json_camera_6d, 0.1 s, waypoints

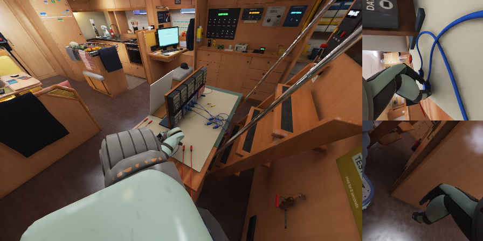R 294 860 353, 3 74 68, 79 -43 43, 13, tips 13 22 105, 13 57 105, 6 37 62. L -156 143 802, -62 69 37, 29 65 -70, 3, tips 12 -28 104, 14 -51 106, 5 -37 58. Base. Head 62 42. Camera 1489, -3 -73 -68
{"right": {"position": [0.294, 0.860, 0.353], "rotation": [-0.609, -0.523, 0.597, 0.793, -0.429, 0.432], "gripper": 0.013, "thumb": [0.013, 0.022, 0.105], "index": [0.013, 0.057, 0.105], "middle": [0.006, 0.037, 0.062]}, "left": {"position": [-0.156, 0.143, 0.802], "rotation": [0.726, 0.326, 0.606, 0.294, 0.648, -0.702], "gripper": 0.003, "thumb": [0.012, -0.028, 0.104], "index": [0.014, -0.051, 0.106], "middle": [0.005, -0.037, 0.058]}, "base": [0.000, 0.000, 0.000], "head": [1.084, 0.731]}

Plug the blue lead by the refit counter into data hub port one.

{"right": {"position": [0.295, 0.859, 0.353], "rotation": [-0.608, -0.523, 0.597, 0.793, -0.429, 0.433], "gripper": 0.013, "thumb": [0.013, 0.021, 0.105], "index": [0.012, 0.058, 0.105], "middle": [0.006, 0.037, 0.062]}, "left": {"position": [-0.155, 0.145, 0.802], "rotation": [0.728, 0.324, 0.605, 0.301, 0.641, -0.706], "gripper": 0.000, "thumb": [0.015, -0.042, 0.099], "index": [0.016, -0.034, 0.099], "middle": [0.005, -0.037, 0.055]}, "base": [0.000, 0.000, 0.000], "head": [1.074, 0.732]}
